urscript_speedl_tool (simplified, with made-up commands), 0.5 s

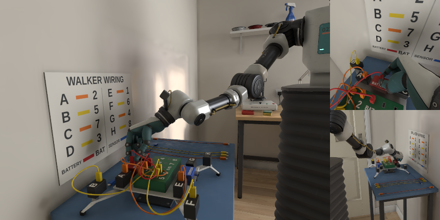R -102 229 550, -22 82 -53, -95 -6 31, 0, tips 18 37 124, 16 58 126, 6 45 63, -10 43 56, -22 42 51. Base. Camera 324, -1 16 99, 100 4 0

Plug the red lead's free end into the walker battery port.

speedl(in_tool([-0.002, -0.003, 0.003, -0.03, 0.00, 0.04]), a=5)
rq_move(254)
set_thumb([0.000, 0.000, 0.000])
set_index([0.000, 0.000, 0.000])
set_middle([0.000, 0.000, 0.000])
set_ring([0.000, 0.000, 0.000])
set_little([0.000, 0.000, 0.000])
set_base([0.000, 0.000, 0.000])
